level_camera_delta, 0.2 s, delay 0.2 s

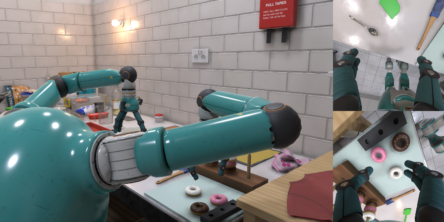R 127 370 875, 0 100 2, -98 0 -20, 70, tips 0 -44 146, 12 43 146, -12 43 146. L -155 306 1163, 0 100 0, 82 0 -57, 126, tips 0 75 145, 12 -74 147, -12 -74 147. Base. Camera 1246, 0 19 98, 100 2 0

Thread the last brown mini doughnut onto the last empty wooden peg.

R470537451500490500499t500500500i500500500m500500500 L500500500
